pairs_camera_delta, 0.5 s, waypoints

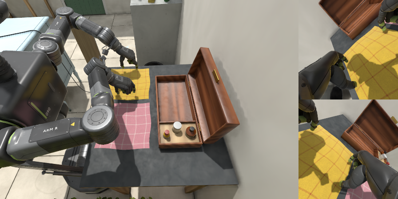R -127 -43 817, 4 59 81, 100 -8 1, 49, tips 15 3 124, 15 90 125, 6 44 74, -10 40 66, -22 39 60. L -122 -203 934, 4 59 81, -99 -8 11, 49, tips 15 -3 124, 15 -90 125, 6 -44 75, -10 -40 66, -21 -39 60. Base. Camera 670, -4 -59 -81

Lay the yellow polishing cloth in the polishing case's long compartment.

R: position x=+1 y=+16 z=+22 rotation rx=+0.2 ry=+0.0 rz=-0.6 thumb thumb_x=+0 thumb_y=+0 thumb_z=+0 index index_x=+0 index_y=+0 index_z=+0 middle middle_x=+0 middle_y=+0 middle_z=+0 ring ring_x=+0 ring_y=+0 ring_z=+0 little little_x=+0 little_y=+0 little_z=+0 | L: position x=-1 y=+16 z=+21 rotation rx=+0.0 ry=-0.2 rz=-0.2 grip=-1 thumb thumb_x=+0 thumb_y=+0 thumb_z=+0 index index_x=+0 index_y=+0 index_z=+0 middle middle_x=+0 middle_y=+0 middle_z=+0 ring ring_x=+0 ring_y=+0 ring_z=-1 little little_x=+0 little_y=+0 little_z=+0 | base forward=+0 left=+0 turn_left=+0.0
